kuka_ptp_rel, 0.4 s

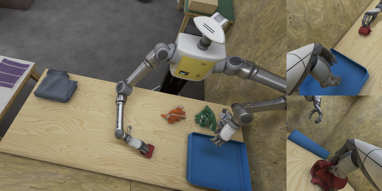R joints 32 41 -27 67 139 -59 -94, 672 -196 64, 25 72 -64, 21 61 77, 5, tips 16 35 134, 26 55 136, 6 57 139, -11 53 132. L joints 84 85 -99 144 41 -50 75, 521 222 254, 0 0 -100, -92 39 0, 43, tips 14 -21 134, 25 -80 135, 6 -81 135, -11 -81 131. Torso joints 771. Base. Camera 754 -292 1150, -43 -1 -90, -19 98 8

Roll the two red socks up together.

R: PTP_REL {A1 -0.25, A2 -0.18, A3 0.29, A4 -0.46, A5 -0.08, A6 -0.19, A7 -0.42}
R: GRIP(0.0)
